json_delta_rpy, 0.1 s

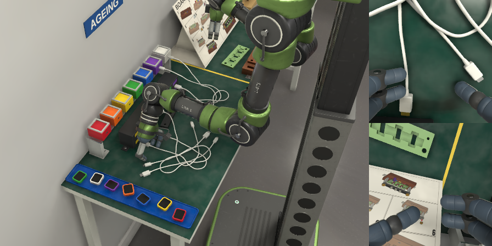R 357 -386 157, 8 1 -100, -15 99 0, 22, tips 0 -20 130, 12 19 131, -12 19 130. L 454 158 10, 0 -1 -100, 22 98 -2, 57, tips 0 38 137, 12 -36 138, -12 -36 138. Base. Camera 36 1174 1292, 19 -67 -72, -96 -27 0

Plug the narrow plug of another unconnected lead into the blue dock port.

{"left": {"position": {"x": 0.3, "y": -4.2, "z": 3.5}, "grip": 0.28, "thumb": {"thumb_x": 0.0, "thumb_y": -0.9, "thumb_z": 0.3}}}
